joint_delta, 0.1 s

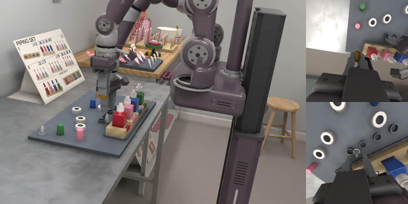R joints -35 40 26 89 0 25 53, 394 42 77, -1 -1 -100, -32 -95 1, 34. L joints 6 3 31 115 1 30 -6, 352 218 208, -1 -1 -100, -1 -100 1, 16. Torso joints 757. Base. Camera -22 1276 596, 18 -92 -35, -97 -22 10

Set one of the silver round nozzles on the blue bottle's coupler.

R499503504500498490504500 L500500500500500500500496 B500500500
